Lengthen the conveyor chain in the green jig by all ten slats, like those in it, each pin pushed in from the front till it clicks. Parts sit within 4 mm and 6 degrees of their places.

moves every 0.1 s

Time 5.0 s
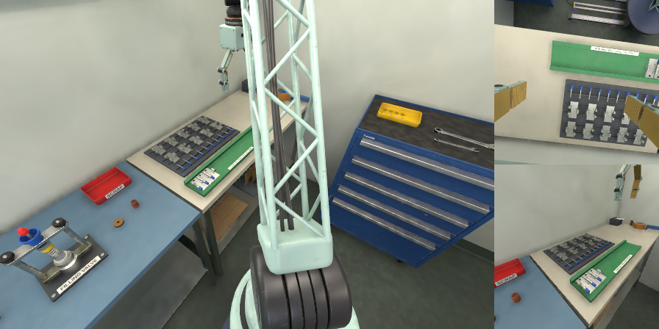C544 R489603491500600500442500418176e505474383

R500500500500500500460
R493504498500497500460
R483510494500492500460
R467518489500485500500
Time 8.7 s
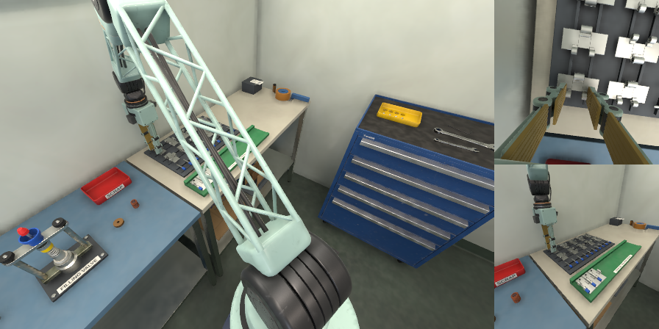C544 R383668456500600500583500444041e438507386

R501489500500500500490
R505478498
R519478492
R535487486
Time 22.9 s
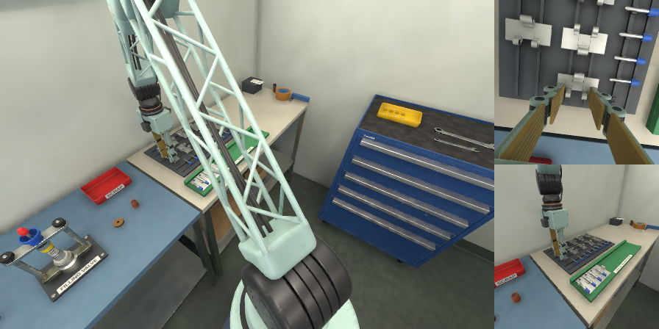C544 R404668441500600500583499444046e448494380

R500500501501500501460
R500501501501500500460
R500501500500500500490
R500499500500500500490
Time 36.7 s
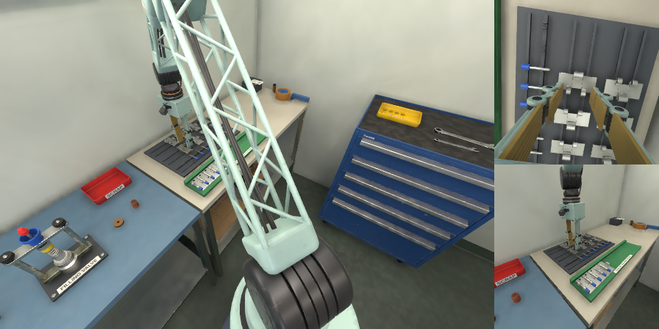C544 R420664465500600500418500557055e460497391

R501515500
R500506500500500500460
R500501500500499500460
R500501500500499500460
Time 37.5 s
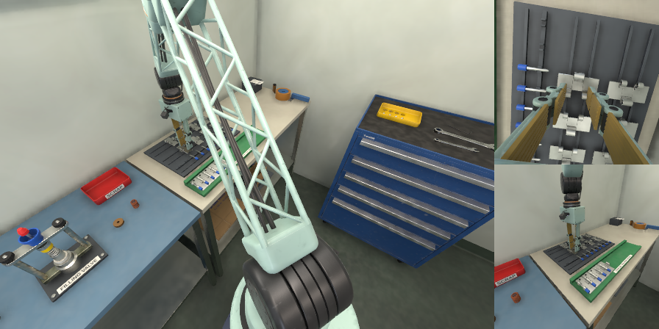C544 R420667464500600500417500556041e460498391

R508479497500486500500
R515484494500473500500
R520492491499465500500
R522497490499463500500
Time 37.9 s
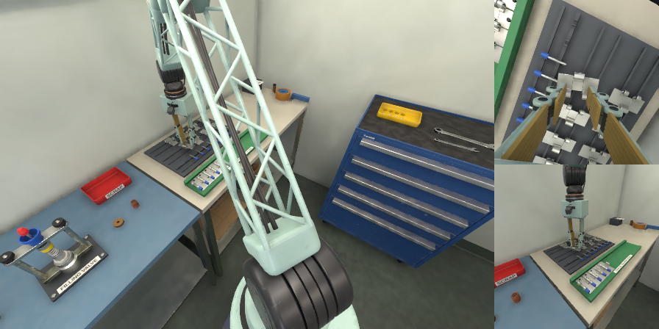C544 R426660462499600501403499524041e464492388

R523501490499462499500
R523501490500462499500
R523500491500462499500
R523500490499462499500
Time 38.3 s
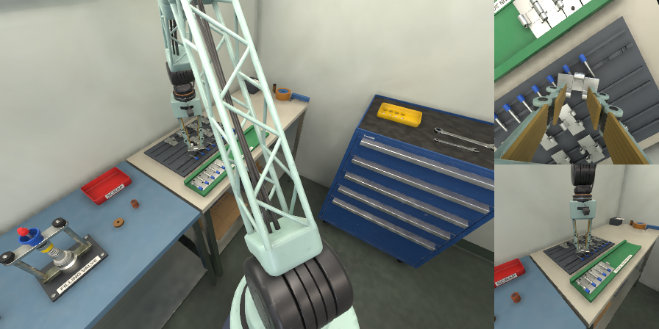C544 R436661458499600501405500467041e470488387

R523501489499462499500
R523501490500462499500
R523500490500462499500
R523500490499461499500
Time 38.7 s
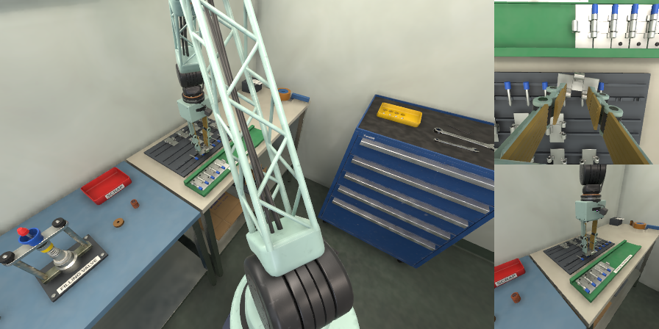C544 R445661454499600501439500421041e475484385

R523500490499462499500
R523500490500462499500
R523500490500462499500
R523500490500462499500
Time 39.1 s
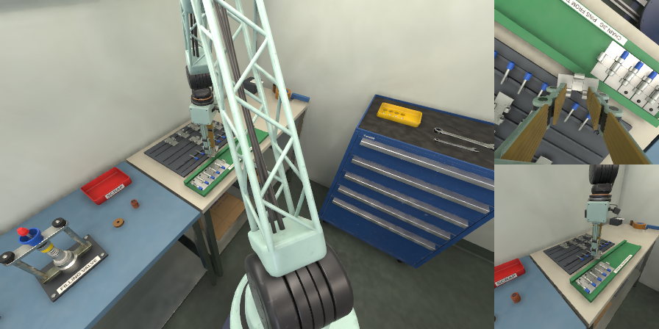C544 R455661449499600501492501400041e481481384

R523501490499462499500
R522501490499462499500
R522501490500462499500
R523500490500462499500
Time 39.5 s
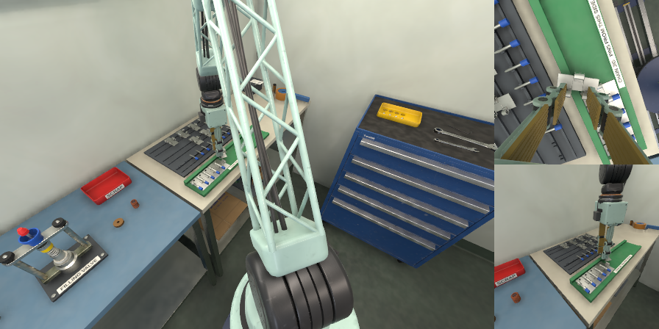C544 R465662445499600500548501412041e487479383

R522500491500464499500
R519500492499471499500
R516500493499479499500
R509500495500489499500
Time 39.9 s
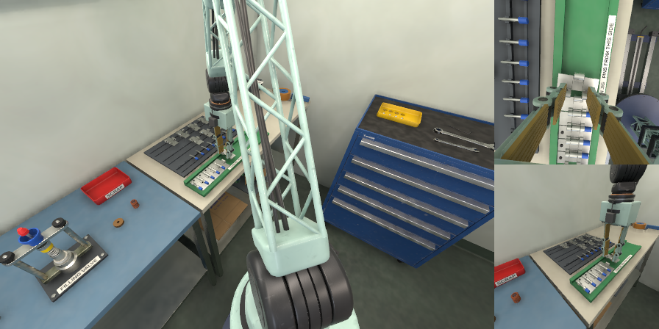C544 R474662441499600500581501441041e491477382

hold
R500500500
hold
R500501500
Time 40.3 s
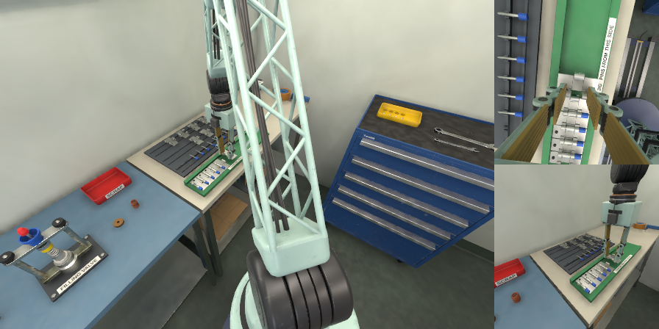C544 R475662441500600500583500444041e492476382

R500507500500500500500
R500513500
R499513500
R497508500
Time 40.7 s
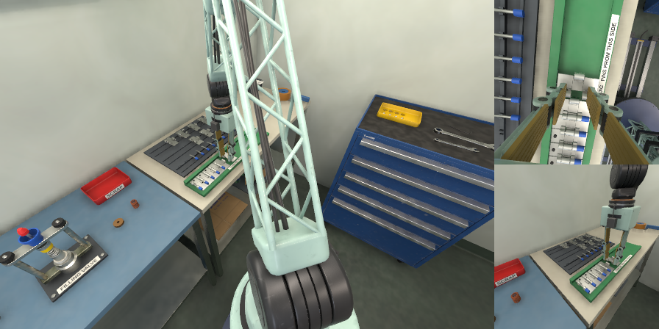C544 R474667441500600500583500444041e491479385

R495505497
R494505494
R494503493
R495502494
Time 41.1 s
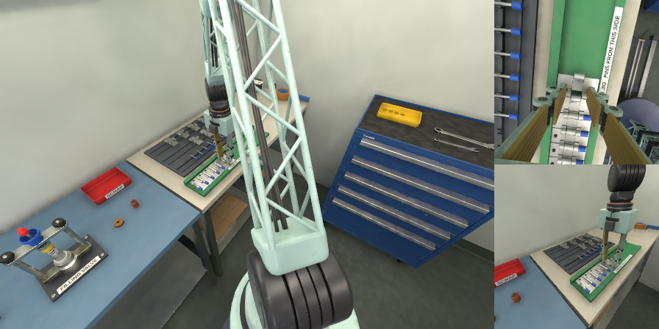C544 R473669439500600500583500444041e489480385

R496501496
hold
hold
hold
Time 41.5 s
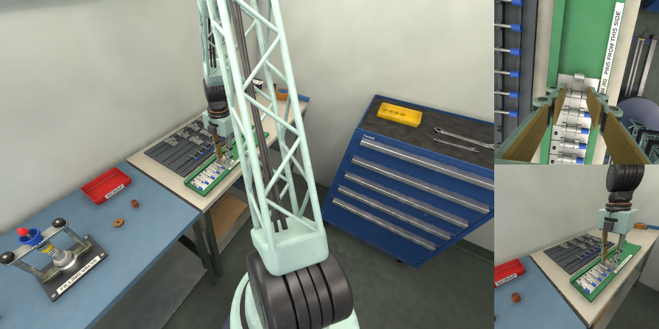C544 R472669438500600500583500444041e488480385

R499502501500499500510
R499502501500499500505
hold
hold
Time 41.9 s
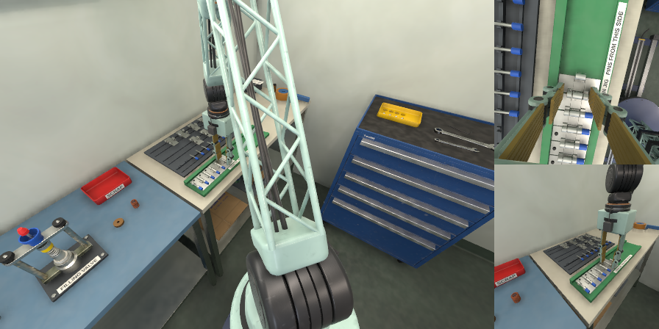C544 R472669438500600500583500444048e488480385

hold
hold
R501499500500500500504
hold
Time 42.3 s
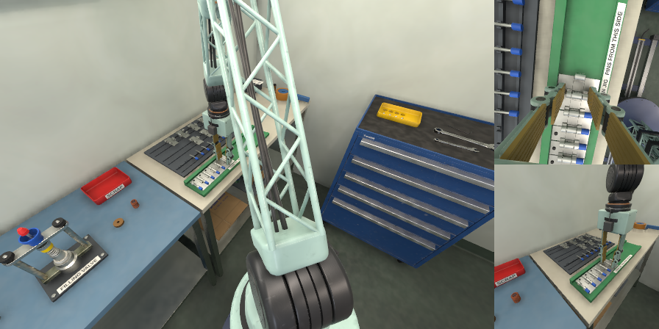C544 R472669438500600500583500444047e488480385

R500500500
hold
R499494500500501500500
R499484499500502500500
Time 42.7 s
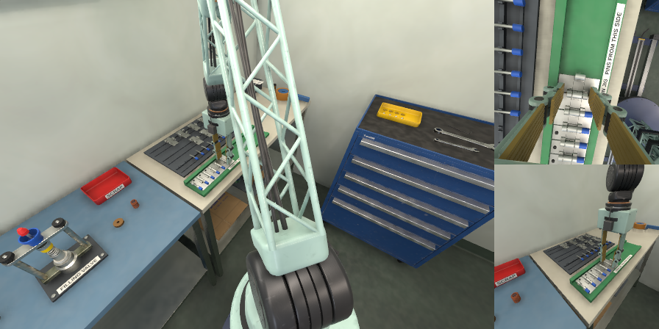C544 R472667438500600500583500444051e488479385

R494480500500510500475
R484487501500524500500
R476496502500534500500
R474501502500537500500
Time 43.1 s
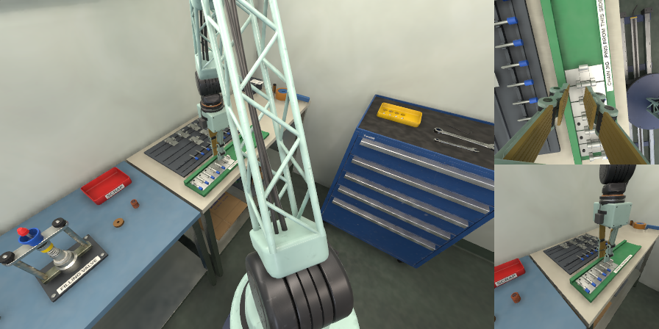C544 R464662438500600500556500417026e486477380

R475502503500536500500
R475504503500536501500
R474504503500537501500
R475504502500537501500
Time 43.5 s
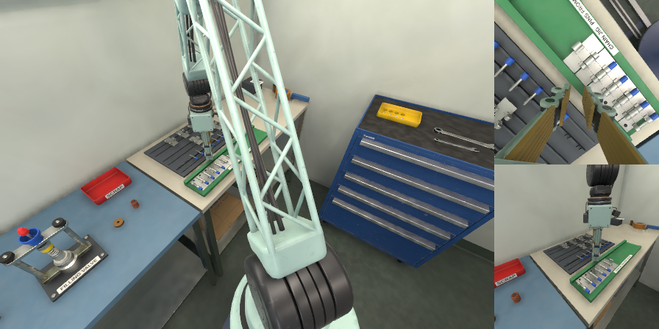C544 R453664439501600500504500400026e478479381

R474504502500536501500
R475504502500536501500
R476503502500533501500
R478503502501528501500
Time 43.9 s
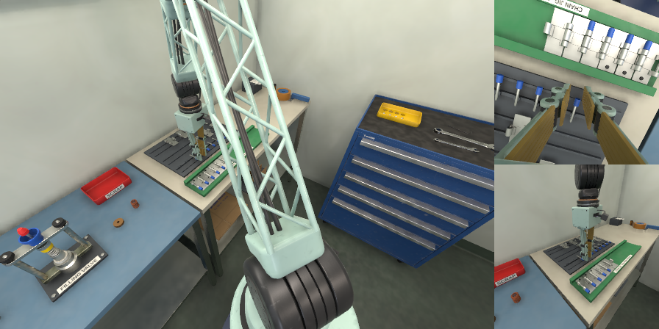C544 R443665440501600500454500411026e472482382

R485502501501518501500
R494501500500507501500
hold
hold
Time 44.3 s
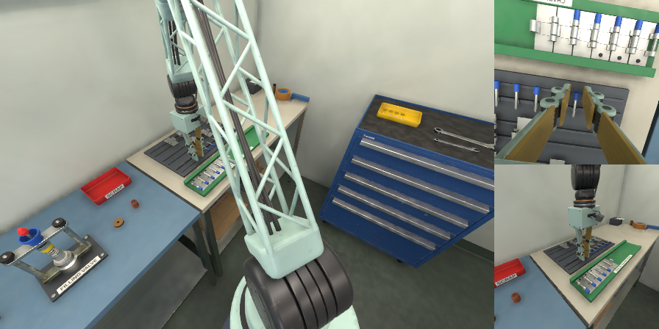C544 R440666440500600500444500417026e470483382

R500508500
R500516500500499500500
R500516501
R500508500501499500474
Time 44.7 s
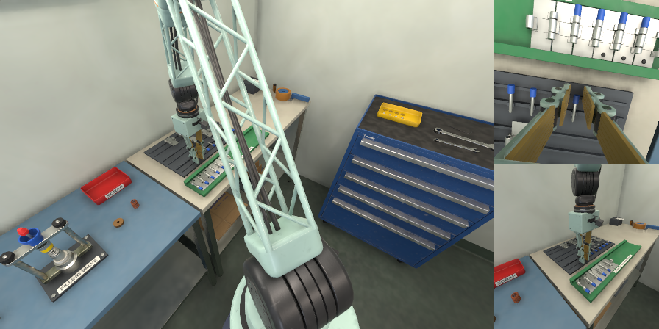C544 R440670441500600500445500416026e468486384

R500503500
R499503500500500500500
hold
hold
